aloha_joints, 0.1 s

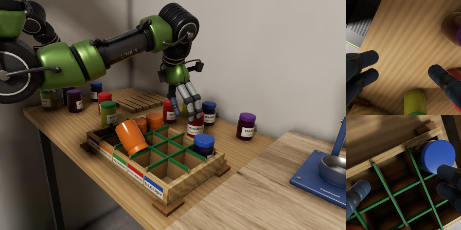R joints 15 -8 118 26 -97 94, 438 -303 142, 12 -28 -95, -32 -92 23, 76, tips 0 -47 146, 12 45 146, -12 46 147. L joints -33 -34 135 -34 -80 -121, 282 161 142, 0 0 -100, 90 43 0, 56, tips 0 37 145, 12 -36 147, -12 -36 146. Torso joints 785. Base. Camera -22 -689 380, 67 63 -38, 70 -71 5
[-0.581, -0.596, 2.362, -0.593, -1.390, -2.117, 0.45, 0.000, 0.037, 0.145, 0.012, -0.036, 0.147, -0.012, -0.036, 0.146, 0.268, -0.146, 2.062, 0.460, -1.688, 1.646, 0.60, 0.000, -0.047, 0.146, 0.012, 0.045, 0.146, -0.012, 0.046, 0.147, 0.785, 0.000, 0.000, 0.000]

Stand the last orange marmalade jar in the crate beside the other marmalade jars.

[-0.581, -0.596, 2.362, -0.593, -1.390, -2.117, 0.45, 0.000, 0.038, 0.145, 0.012, -0.036, 0.147, -0.012, -0.036, 0.146, 0.325, -0.149, 2.068, 0.534, -1.689, 1.824, 0.60, 0.000, -0.047, 0.146, 0.012, 0.046, 0.146, -0.012, 0.046, 0.147, 0.785, 0.000, 0.000, 0.000]
